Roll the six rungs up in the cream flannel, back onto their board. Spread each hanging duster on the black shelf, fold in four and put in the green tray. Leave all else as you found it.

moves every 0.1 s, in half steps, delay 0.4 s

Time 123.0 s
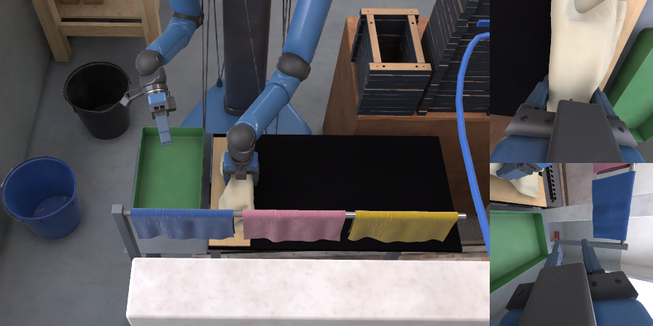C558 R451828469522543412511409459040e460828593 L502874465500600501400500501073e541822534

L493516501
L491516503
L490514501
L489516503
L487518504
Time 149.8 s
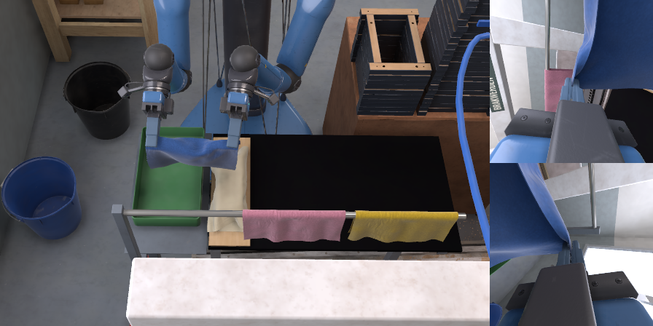C558 R446802449494540409498409460006e452847544 L497803449486540409507592540002e537842540

hold
hold
hold
hold
hold
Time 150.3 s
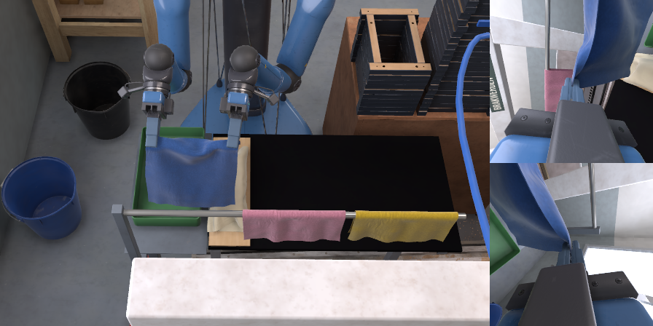C558 R446802449494540409498409460006e452847544 L497804449486540409506592539002e537842540

hold
hold
hold
hold
hold
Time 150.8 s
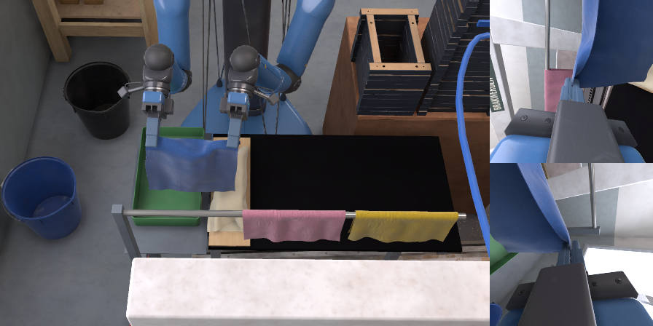C558 R446802449494540409498409460006e452847544 L497804449486540409506592539002e537842541

hold
hold
hold
hold
hold
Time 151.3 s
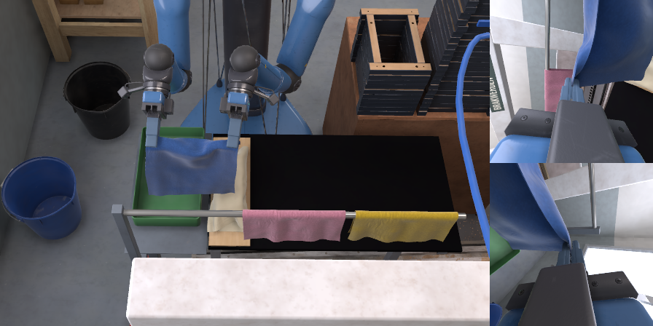C558 R446802449494540409498409460006e452847544 L497804449486540409506592539002e537842540

hold
hold
hold
hold
hold
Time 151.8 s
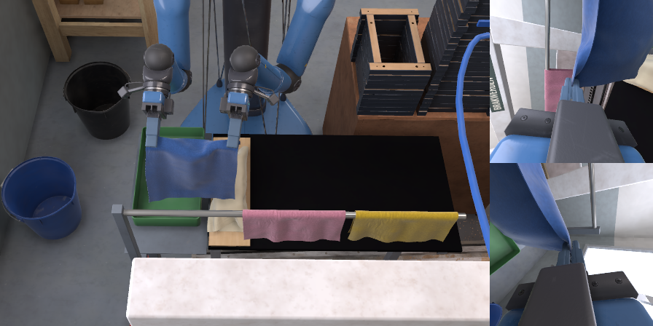C558 R446802449494540409498409460006e452847544 L497804449486540409506592539002e537842540

hold
hold
hold
hold
hold
